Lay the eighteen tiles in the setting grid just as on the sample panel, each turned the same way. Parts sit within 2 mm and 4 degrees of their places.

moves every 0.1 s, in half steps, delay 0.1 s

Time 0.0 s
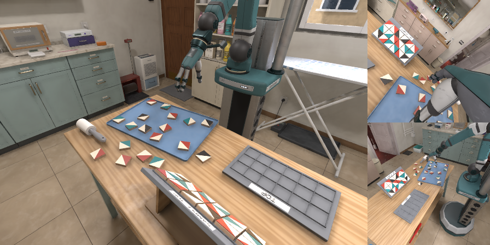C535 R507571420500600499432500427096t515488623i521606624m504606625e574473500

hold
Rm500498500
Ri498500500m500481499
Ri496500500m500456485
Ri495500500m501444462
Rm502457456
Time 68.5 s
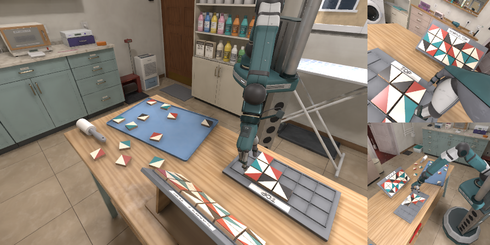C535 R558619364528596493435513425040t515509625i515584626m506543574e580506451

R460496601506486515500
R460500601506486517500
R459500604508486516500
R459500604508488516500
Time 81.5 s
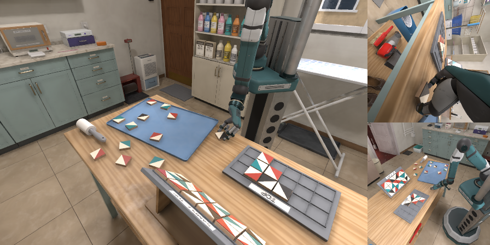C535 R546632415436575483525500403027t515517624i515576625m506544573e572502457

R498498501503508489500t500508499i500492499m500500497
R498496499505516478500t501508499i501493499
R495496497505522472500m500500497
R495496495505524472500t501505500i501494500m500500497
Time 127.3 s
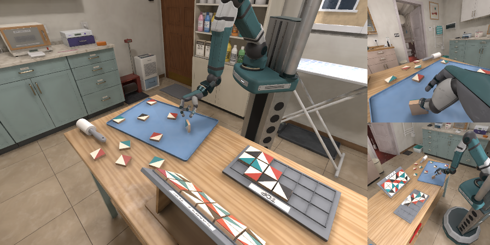C535 R503617434488570430401494512012t515528624i516565625m506544574e552498480

R499494482532478502500
R499496482530476503500
R500496484530476505500
R502496485528474505500
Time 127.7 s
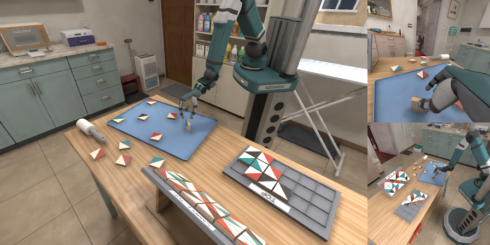C535 R503616431496584447401491493015t515526625i516567626m506544575e557494482

R502498483525476508500
R501498487520480507500
R500498494
hold
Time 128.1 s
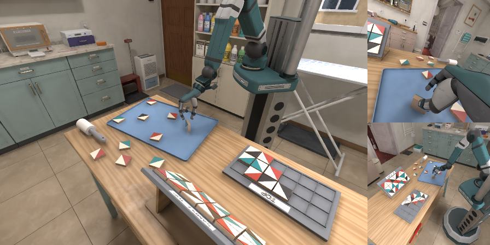C535 R504616429500592461404490476015t515526625i516567626m506543575e559492482

R500500500500500500500
hold
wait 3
R500518500502498499500
R500534500502496501500
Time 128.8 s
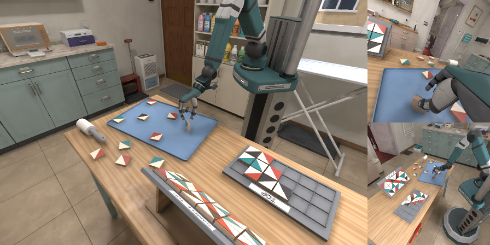C535 R504617429500592462404490475015t515526625i516567626m506543575e559492482

R504538499499498504500
R509532502494498508500
R516520506489498513500
R521510509486498516500
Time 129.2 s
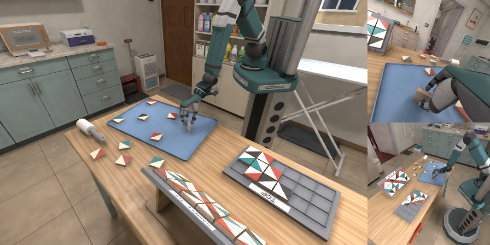C535 R505624429496592460405485474015t515526625i516567626m506543575e555497478

R525506510484498519500
R525508508483498521500
R522512507483496523500
R522514507484496525500
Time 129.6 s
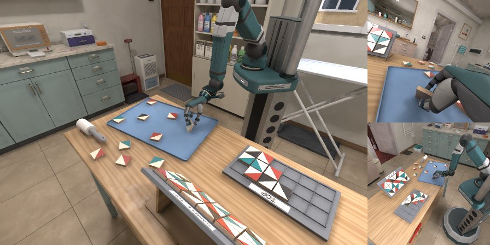C535 R510625431482584449409466475015t515526625i516568626m506543575e550505473

R523514508485496522500
R522512507488498518500
R522510507490498511500
R522506505
